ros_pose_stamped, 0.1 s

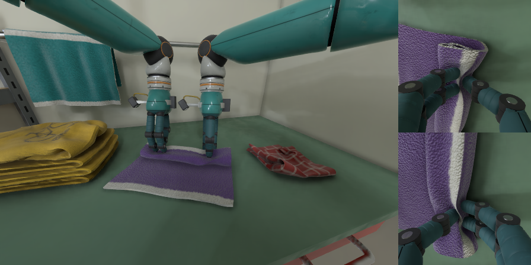R 508 -28 886, -23 2 -97, 97 -9 -23, 2, tips 0 -16 146, 12 3 147, -12 3 146. L 528 103 888, -23 2 -97, 97 -12 -23, 2, tips 0 6 146, 12 -13 147, -12 -13 147. Base. Head 0 24. Camera 200 0 1073, 91 0 -41, 0 -100 0
right_pose: {position: {x: 0.5083, y: -0.0280, z: 0.8855}, orientation: {x: -0.735, y: -0.668, z: 0.077, w: 0.086}}
right_gripper: {position: 0.0019}
right_thumb: {thumb_x: 0.0000, thumb_y: -0.0156, thumb_z: 0.1456}
right_index: {index_x: 0.0115, index_y: 0.0034, index_z: 0.1472}
right_middle: {middle_x: -0.0115, middle_y: 0.0033, middle_z: 0.1464}
left_pose: {position: {x: 0.5285, y: 0.1033, z: 0.8885}, orientation: {x: -0.745, y: -0.657, z: 0.080, w: 0.083}}
left_gripper: {position: 0.0019}
left_thumb: {thumb_x: 0.0000, thumb_y: 0.0057, thumb_z: 0.1456}
left_index: {index_x: 0.0115, index_y: -0.0133, index_z: 0.1469}
left_middle: {middle_x: -0.0115, middle_y: -0.0131, middle_z: 0.1471}
base: {forward: 0.0000, left: 0.0000, turn_left: 0.000}
head: {pan: -0.001, tilt: 0.418}

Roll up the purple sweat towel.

right_pose: {position: {x: 0.5079, y: -0.0282, z: 0.8846}, orientation: {x: -0.736, y: -0.669, z: 0.068, w: 0.075}}
right_gripper: {position: 0.0000}
right_thumb: {thumb_x: 0.0000, thumb_y: -0.0032, thumb_z: 0.1410}
right_index: {index_x: 0.0115, index_y: -0.0071, index_z: 0.1425}
right_middle: {middle_x: -0.0115, middle_y: -0.0041, middle_z: 0.1431}
left_pose: {position: {x: 0.5295, y: 0.1050, z: 0.8859}, orientation: {x: -0.746, y: -0.658, z: 0.069, w: 0.070}}
left_gripper: {position: 0.0000}
left_thumb: {thumb_x: 0.0000, thumb_y: -0.0057, thumb_z: 0.1397}
left_index: {index_x: 0.0115, index_y: -0.0026, index_z: 0.1427}
left_middle: {middle_x: -0.0115, middle_y: -0.0012, middle_z: 0.1426}
base: {forward: 0.0002, left: 0.0000, turn_left: 0.000}
